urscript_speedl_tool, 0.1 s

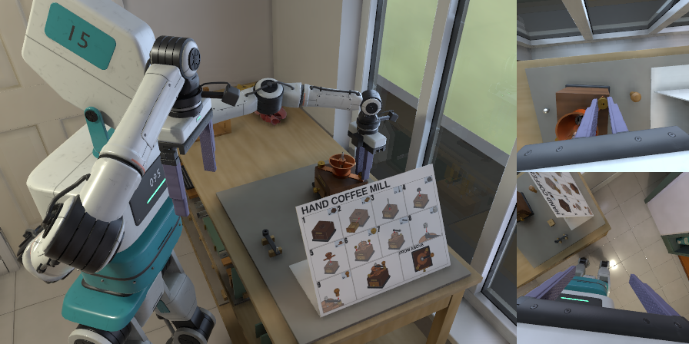R -141 517 659, 0 100 0, -28 0 -96, 128. L 303 876 1153, 1 100 0, 44 -1 -90, 22. Base. Camera 1001, -3 60 80, 100 4 0

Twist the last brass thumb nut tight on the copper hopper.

speedl(in_tool([0.000, 0.000, 0.000, 0.00, 0.00, 0.00]), a=5) # right
rq_move(0) # right
speedl(in_tool([0.000, 0.000, 0.000, -0.01, -0.01, 2.12]), a=5) # left
rq_move(224) # left
set_base([0.000, 0.000, 0.00])
